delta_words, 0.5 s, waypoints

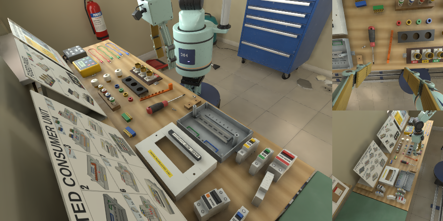R -38 363 728, 9 99 4, -43 0 90, 110. Base. Camera 534, -7 67 73, 100 10 0

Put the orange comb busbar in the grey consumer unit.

R left 4 down 74 near 1 tipaway 0 close 79 B500500500
